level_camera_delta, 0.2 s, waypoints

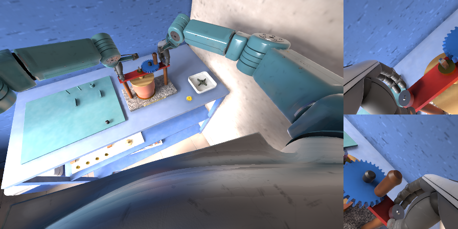R -37 427 558, -1 100 -1, -51 0 86, 29, tips 16 26 124, 24 69 125, 6 70 125. L -252 425 449, -3 100 -2, 51 0 -86, 39, tips 16 -21 124, 24 -75 125, 6 -75 125. Base. Camera 625, 0 88 48, 100 0 0

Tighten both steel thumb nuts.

R501500501500466500478t502522493i499488497m499488496 L501502500501465501494t499498500i500504500m500504500 B500500500
